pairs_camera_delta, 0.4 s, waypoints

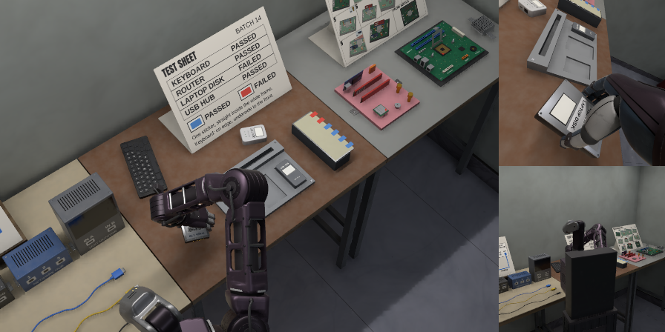R -157 156 1773, -17 45 87, 94 -19 28, 65, tips 13 1 105, 17 79 106, 3 79 105, -10 79 102, -24 77 91. Base. Camera 2430, -2 -57 -82

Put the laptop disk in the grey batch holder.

position x=+0 y=+10 z=-8 rotation rx=-3.2 ry=+10.2 rz=+33.9 grip=-14 thumb thumb_x=-1 thumb_y=+17 thumb_z=+0 index index_x=+0 index_y=-8 index_z=+1 middle middle_x=+0 middle_y=-6 middle_z=+0 ring ring_x=+0 ring_y=-3 ring_z=+0 little little_x=+0 little_y=+1 little_z=+0 | base forward=+0 left=+0 turn_left=+0.0
